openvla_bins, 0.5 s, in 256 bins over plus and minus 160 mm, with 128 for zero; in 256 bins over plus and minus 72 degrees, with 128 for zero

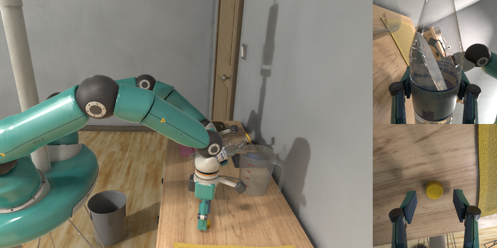R 51 267 766, -3 93 36, -21 35 -91, 59. L 109 98 866, 15 36 -92, -41 -83 -39, 59. Camera 1356, 2 -93 -36

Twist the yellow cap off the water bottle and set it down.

108 65 84 128 137 131 154 125 118 124 125 120 147 146
